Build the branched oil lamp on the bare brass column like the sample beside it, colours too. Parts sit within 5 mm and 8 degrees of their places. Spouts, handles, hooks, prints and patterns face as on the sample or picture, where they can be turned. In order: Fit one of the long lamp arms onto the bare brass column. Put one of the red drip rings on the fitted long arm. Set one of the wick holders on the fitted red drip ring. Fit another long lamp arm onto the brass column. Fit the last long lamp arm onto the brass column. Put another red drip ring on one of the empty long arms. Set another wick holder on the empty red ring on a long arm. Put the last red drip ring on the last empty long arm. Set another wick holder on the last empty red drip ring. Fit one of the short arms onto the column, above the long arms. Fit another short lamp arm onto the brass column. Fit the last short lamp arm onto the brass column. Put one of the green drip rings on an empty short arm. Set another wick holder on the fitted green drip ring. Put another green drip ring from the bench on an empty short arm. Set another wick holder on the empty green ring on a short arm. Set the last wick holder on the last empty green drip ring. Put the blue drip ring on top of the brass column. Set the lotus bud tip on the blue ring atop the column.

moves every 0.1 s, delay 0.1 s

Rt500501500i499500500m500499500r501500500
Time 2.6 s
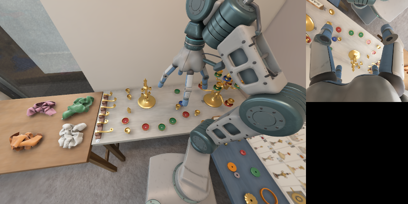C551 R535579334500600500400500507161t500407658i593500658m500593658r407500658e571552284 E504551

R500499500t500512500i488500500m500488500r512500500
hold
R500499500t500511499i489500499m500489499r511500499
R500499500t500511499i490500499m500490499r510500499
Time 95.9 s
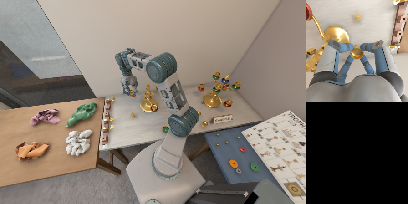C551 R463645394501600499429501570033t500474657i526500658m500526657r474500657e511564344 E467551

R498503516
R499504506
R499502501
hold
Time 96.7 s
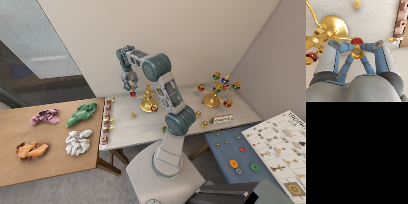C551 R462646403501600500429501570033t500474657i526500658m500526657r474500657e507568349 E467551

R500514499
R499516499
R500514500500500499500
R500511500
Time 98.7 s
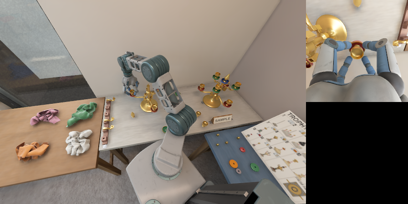C551 R462656403502600500429502570050t500466657i535500658m500535657r466500658e506570351 E467551

R498482500
R488479499
R473483499500498500500
R454491499500496500500
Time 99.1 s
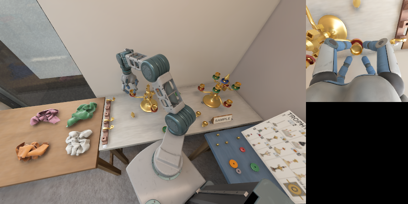C551 R460650403502600500429501570050t500466657i535500658m500535657r466500658e505569350 E467551

R440498499500495501500e458519510
R433504498500494502500e455525510
R432507498500493504500
R434508498500493506500
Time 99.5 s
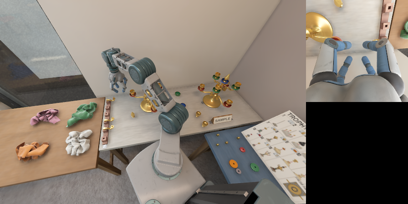C551 R437648403500600500424501565050t500466657i535500658m500535657r466500658e489576354 E467551

R439510499500494506500
R453511499500496505500
R468512499500498504500
R485509500500499503500
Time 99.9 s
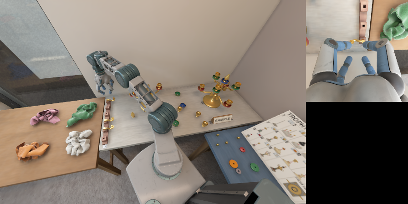C551 R412652402494600499419496558050t500466657i535500658m500535657r466500658e471585357 E467551

R496506501
R500503501
hold
hold
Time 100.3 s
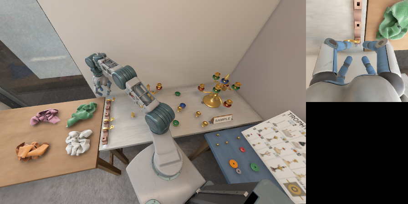C551 R407655402492600499418494557050t500466657i535500658m500535657r466500658e469587358 E467551

hold
hold
R499509501t500504500i495500499m500495500r505500500
R498519501
R497532502t500501500i497500499m500498499r502500499
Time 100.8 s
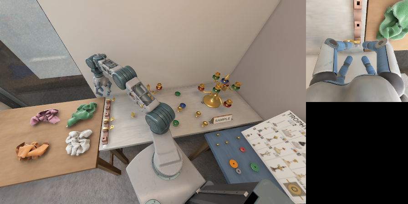C551 R407658402491600499418494557046t500468657i533500658m500533658r468500658e468588358 E467551

R498540503t500504498i491500497m500492497r508500497
R499542502t500502500i497500499m500496499r504500499
R500538501t500506498i491500497m500490497r510500497e498518503
R500529500t500509497i487500495m500486495r514500495e499515502
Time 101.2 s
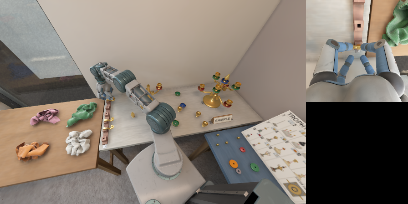C551 R406674403492600498418494557036t500471656i527500656m500526656r474500656e467594359 E467551

R500519500t500498501i504500502m500505502r495500502e500511501
R500509500e501505500
Ri511500505m500512505e500501500
Ri505500502m500505502
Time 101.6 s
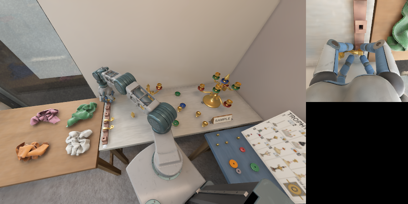C551 R406681403491600499418494557038t500471657i528500657m500527657r473500657e466599360 E467551

Ri501500500
hold
Rm500499500
Rt500504500i495500500m500494499r505500500
hold
Rt500504500m500494500r505500500
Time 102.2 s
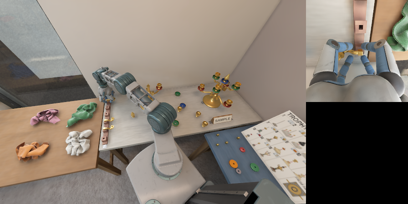C551 R406681403491600499418494557039t500471657i529500657m500529658r471500658e466599360 E467551

Rt500504500i495500500m500495500r505500500
Rt500504500i495500500m500496500r505500500
Rt500504500i495500500m500495500r505500500
Rt500504500i499500500m500499500r505500500
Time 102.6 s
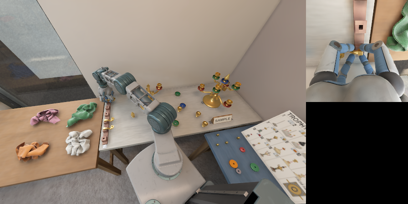C551 R406681403491600499418494557027t500477657i523500658m500522658r478500658e466599360 E467551

Rt500504500i501500500r505500500
Rt500502500m500500499r501500499
Rt500505497i487500495m500488495r510500495
Rt500511494i477500489m500478489r520500489
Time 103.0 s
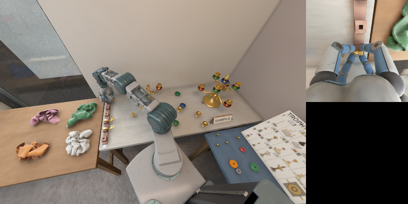C551 R406681403491600499418494557023t500480658i523500658m500522658r481500658e466599360 E467551

Rt500516491i471500484m500472485r527500484
R500499500i473500484m500474485
R500493500i474500485r525500485
R500486500
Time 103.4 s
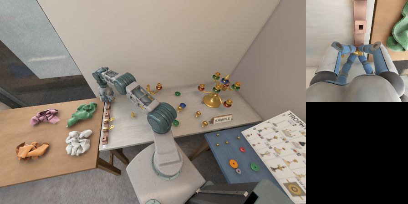C551 R406681403491600499418494557018t500482656i520500657m500519657r483500657e466599360 E467551

R501478500500499500500
R504473500500497500500
R517468501500490499500
R534463502500482499500
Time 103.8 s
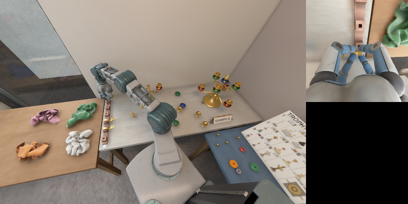C551 R408672403492600499416494554018t500482656i520500657m500519657r483500657e468595359 E467551

R547462503500475499500e538476502
R553464503500470498500e542480500
R556467503501466498500
R557468503501464498500
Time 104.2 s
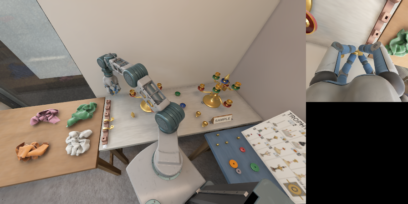C551 R427656404494600497402495519018t500482656i520500657m500519657r483500657e482585359 E467551

R559469503501463498500
R559471503500462498500
R559471503500462499500
R560472503500462499500
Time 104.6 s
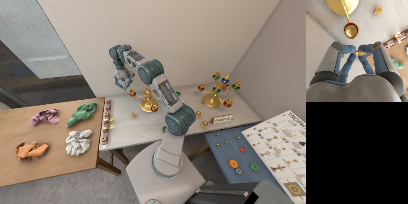C551 R452643405498600497407497465018t500482656i520500657m500519657r483500657e501578357 E467551

R561474503500464499500
R561478504500466499500
R558486504500471500500
R552495503500477500500
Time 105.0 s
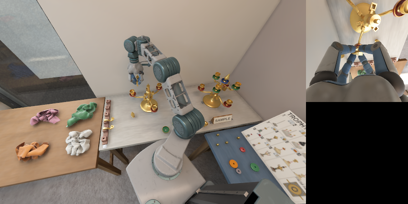C551 R477633407500600497436498423018t500482656i520500657m500519657r483500657e519574355 E467551

R537507501499484499500
R520515501499489499500
R507514501500494500500
R503508500500497500500
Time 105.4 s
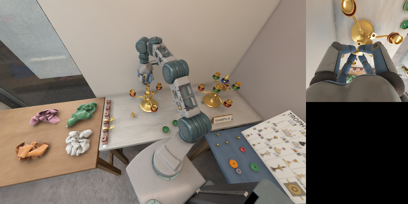C551 R491636407501600497455498411018t500482656i520500657m500519657r483500657e529576354 E467551

hold
hold
hold
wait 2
R500507500
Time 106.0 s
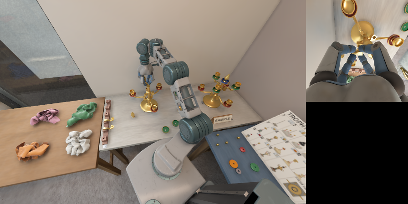C551 R491637407501600497456498410018t500482656i520500657m500519657r483500657e530579355 E467551

R500513500501500500500
R500513500
R500510500
R499509500i473500484m501475486
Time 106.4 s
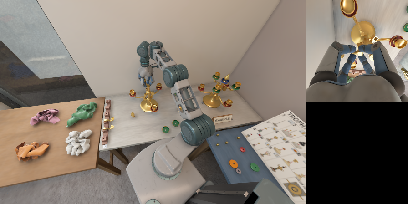C551 R491641407501600498456498410018t500482656i520500657m500519657r483500657e530583355 E467551

R500510500
R500509500
R500508500
hold
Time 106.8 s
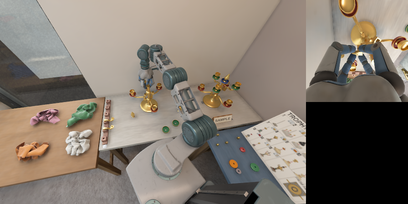C551 R491646407501600498456498410018t500482656i520500657m500519657r483500657e530588356 E467551

R500501500
Rt500514493m501475486
Rm501475486
Rm501475486
Rm501475486
R500501500499500500500t500511495i479500489m501481490r519500489
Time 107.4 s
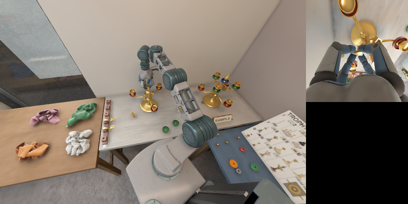C551 R491646407501600498456498410018t500482656i520500657m500519657r483500657e530589356 E467551

Rt500504498i493500497m500493497r507500497
Rt500499500i501500500m500501500r499500500
Rt500497500i503500500m500503500r497500500
Rt500495500i505500500m500505500r495500500
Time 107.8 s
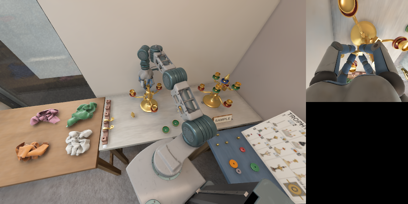C551 R491646407501600497456498410021t500480656i522500657m500521657r481500657e530588356 E467551

Rt500490501i509500500m500509500r488500500
Rt500490501i509500500m500509500r488500500
Rt500495501i504500500m500505500r493500500
R500499500r498500500
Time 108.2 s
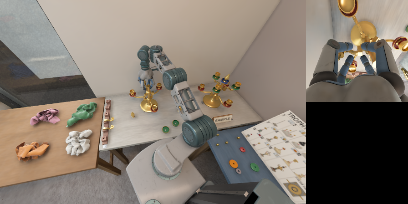C551 R491647407501600497456498410041t500470657i530500657m500529657r470500657e530588356 E467551

R500492500
R498483500
R492476499500504500500
R483473498500509500500
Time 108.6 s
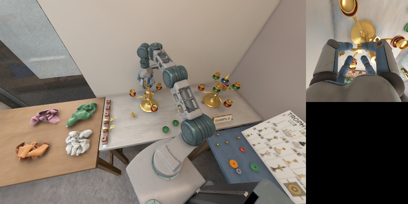C551 R491642407501600497455498411041t500470658i530500657m500530657r470500657e530585356 E467551

R465477497500515500500
R449484496500521500500
R440493490500527500500
R440499483500531500500
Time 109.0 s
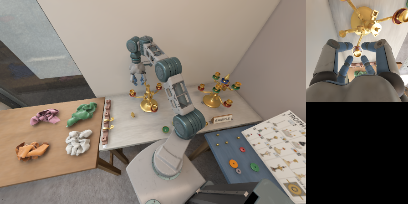C551 R474634406500600496434497425041t500470658i530500657m500530657r470500657e521574355 E467551

R444504474500533500500
R447508466500535500500
R451511460500536500500
R455512456500536500500
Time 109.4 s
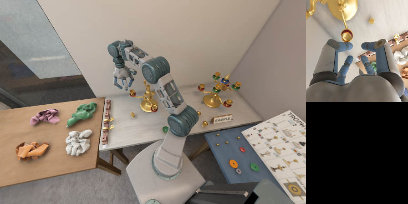C551 R450636394498600496406497466041t500470658i530500657m500530657r470500657e507572350 E467551

R458514454500535501500
R460516453499535501500
R462516452499533501500e482500482
R462517452499531502500
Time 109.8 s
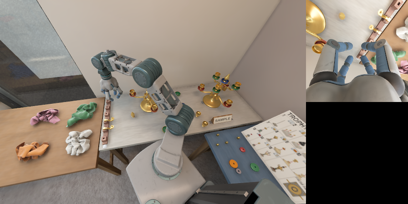C551 R432642374496600497402497518041t500470658i530500657m500530657r470500657e498569341 E467551

R465517455499527502500
R468517459499523502500
R476516470500516501500
R485514481500510501500
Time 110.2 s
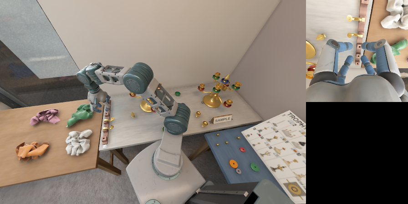C551 R418650356493600499415495553041t500470658i530500657m500530657r470500657e490570334 E467551

R493510492
R498506498
R500502500
hold
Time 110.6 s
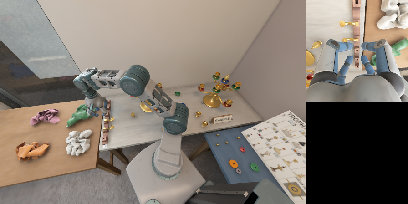C551 R415654353493600499419495558041t500470658i530500657m500530657r470500657e486571332 E467551

R501500500
hold
R500500500
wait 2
R500509500
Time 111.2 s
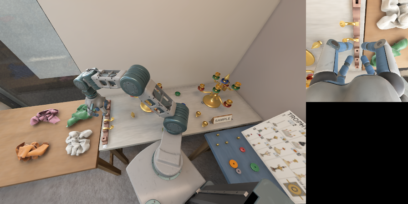C551 R415654353493600499419495558041t500470658i530500657m500530657r470500657e486571332 E467551

R500521500
R501534500
R501542500e493517503
R501544500e491520504
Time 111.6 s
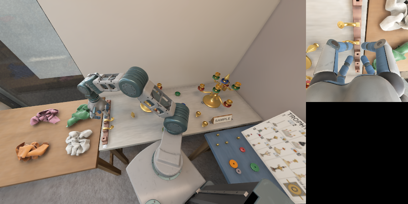C551 R415665352493600499419495558041t500470658i530500657m500530657r470500657e485574333 E467551

R500540500500500500500e490517503
R500530500e492513503
R500520500
R500510500
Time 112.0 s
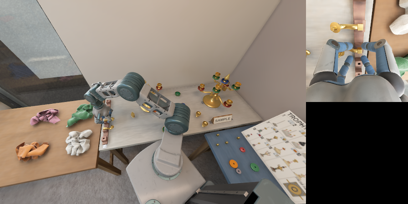C551 R415680352493600499419495558041t500470658i530500657m500530657r470500657e481581334 E467551

hold
hold
hold
Rt500505500i495500500m500496500r504500500
hold
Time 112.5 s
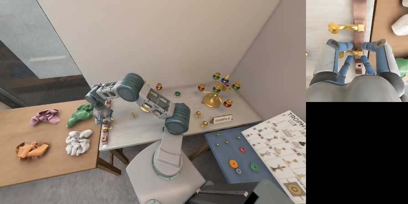C551 R415681352493600499419495558041t500470658i530500657m500530657r470500657e480582334 E467551

Rt500505500i495500500m500496500r504500500
Rt500505500i495500500m500496500r504500500
Rt500505500i495500500m500496500r504500500
Rt500506500i495500500m500496500r504500500
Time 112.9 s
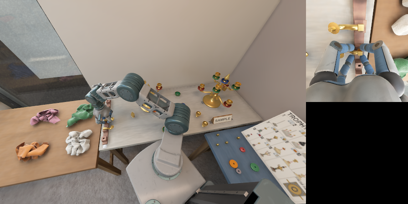C551 R415681352493600499419495558029t500477658i524500658m500525657r475500657e480582334 E467551

Rt500506500i501500500m500496500r504500500
Rt500500499m500496500r504500500
Rt500499499i501500499m500501500r504500500
Rt500506498i493500498m500495498r504500498
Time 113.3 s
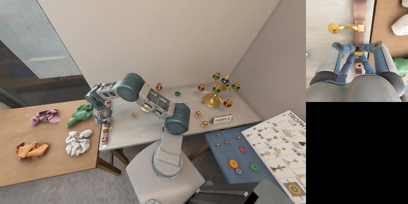C551 R415681352493600499419495558023t500480658i524500658m500522658r479500657e480582334 E467551

Rt500513495i483500493m500486493r512500493
Rt500516493i479500490m500481490r517500490
R500498501m500480489r518500490
R500493501t500515492i481500490m500479489r519500490
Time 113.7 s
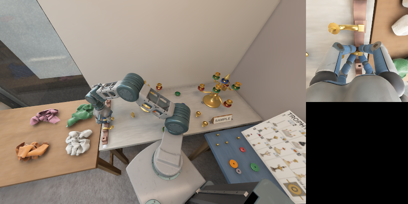C551 R415681352493600499419495558018t500483657i520500657m500520657r481500656e480582334 E467551

R500486501t500517491i478500488m500477487r521500488
R500479501500502500500t500518490i476500486m500475485r523500486
R503473502500505500500m500475486
R515468508500515499500i477500487
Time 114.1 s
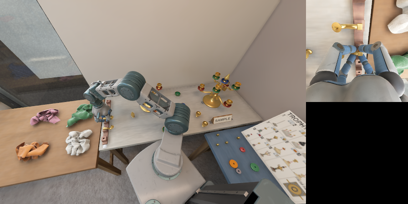C551 R415675353493600499420495559017t500483657i519500656m500520656r482500656e482580334 E467551

R529466514500527498500t500513494i484500492m500482491r516500492
R538468518500535498500t500514493i482500491m500480490r518500491
R541471519500538498500t500516492i479500489m500478488r521500489e534482497
R540475519499540498500t500518490i476500486m500475485r523500486e533486498
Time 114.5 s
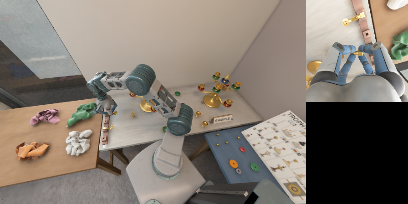C551 R428661359495600502450496587018t500483657i520500657m500520657r481500656e492571333 E467551

R539478519499541498500e528490499
R538480519499541499500i477500487
R536481518499540499500m499475486
R536482518499540499500
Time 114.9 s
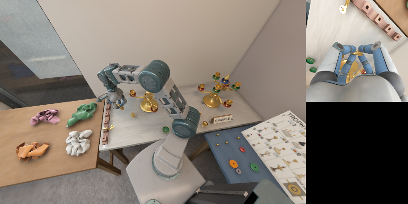C551 R445652367497600503508498600017t500483657i519500656m500519656r482500656e505566332 E467551

R536483518499540499500
R537482518499540499500
R538482519500541499500
R539482520500541500500
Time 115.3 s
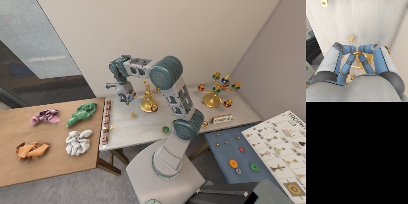C551 R460645374500600502563499578017t500483657i519500656m500519656r482500656e515562332 E467551

R542482521500540500500
R545483521499538500500
R543485521500535500500e522501499
R535492518500527499500e515503500
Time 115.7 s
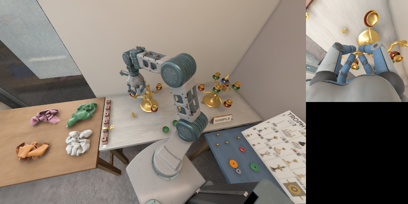C551 R479637383500600502595499530017t500483657i519500656m500519656r482500656e526559331 E467551

R525499512500517499500e509501501
R512503507500509500500
R505504503500504500500
R502502500m499475486
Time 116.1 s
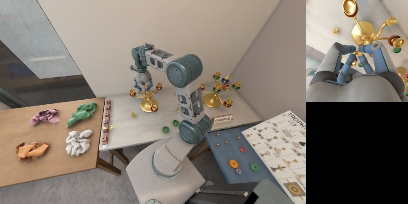C551 R488637388501600501600499507017t500483657i519500656m500519656r482500656e531559331 E467551

Rm499475486
Rm499475486
Rm499475486
Rm499475486
Rm499475485
Rm498475485
R500500500m498475485
R500501500m498475485
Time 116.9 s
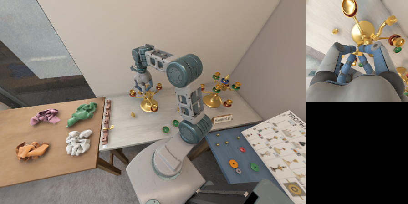C551 R488637388501600502600499507017t500483657i519500656m500519656r482500656e531559331 E467551

R499505500500501499500m498475485
R499509500501501499500m498475485
R499509500501500499500m498475485
R500506500m498475485
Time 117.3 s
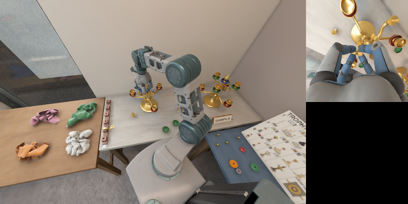C551 R488640388502600502600498506017t500483657i519500656m500519656r482500656e530559331 E467551

R500506500m498475485
R500507500m498475485
R500509500m498475485
R501510500m498475485
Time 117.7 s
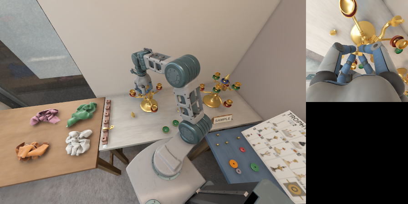C551 R488643388503600503600497506017t500483657i519500656m500519656r482500656e530560332 E467551

R501509500m498475485
R500508500501500499500m498475485
R500505499m498475485
Rm498475485
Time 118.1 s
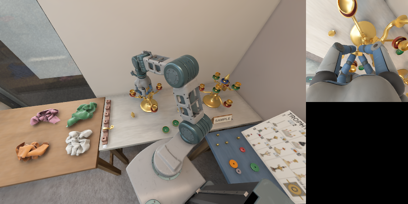C551 R488647388503600503600496506017t500483657i519500656m500519656r482500656e529561332 E467551

Rm498475486
Rm498475486
Rt499517491m498475485
Rm498475485
Rt500513494i482500491m498481490r518500491
Rt500505498i494500497m499493497r506500497
Rt500499500i501500500m500501500r499500500
Rt500497500i503500500m500503500r497500500
Rt500495500i505500500m500505500r495500500
Rt500488499i510500500m500511500r489500500
